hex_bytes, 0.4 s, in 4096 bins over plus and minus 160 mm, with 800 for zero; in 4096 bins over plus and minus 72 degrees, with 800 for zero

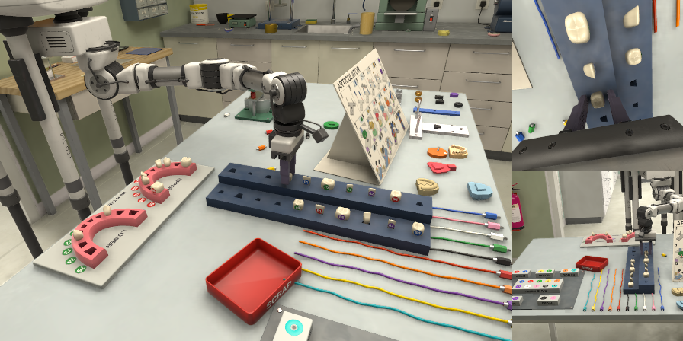R 58 464 741, -1 100 1, -39 1 -92, 35. Base. Camera 531, -3 52 86, 100 5 0

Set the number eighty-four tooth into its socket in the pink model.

800800800800800800FFF800800800
